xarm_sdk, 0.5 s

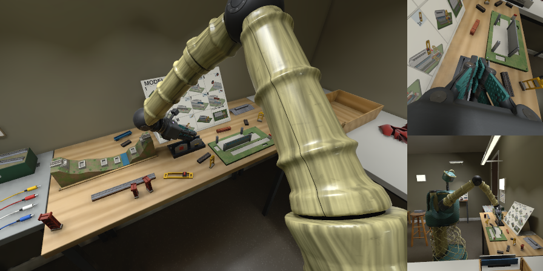R 768 -227 61, 9 -77 -63, -99 -12 0, 3. Base. Head -22 38. Camera 131 -33 574, 73 -30 -61, -38 -93 0
arm.set_servo_cartesian([767.6, -226.8, 60.7, 179.6, -51.2, -82.8])
arm.set_gripper_position(19)
base.move(0.0, 0.0, 0.0)
head.move(-22.0, 37.6)

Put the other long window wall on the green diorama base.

arm.set_servo_cartesian([766.8, -226.6, 72.4, 179.6, -51.1, -82.8])
arm.set_gripper_position(0)
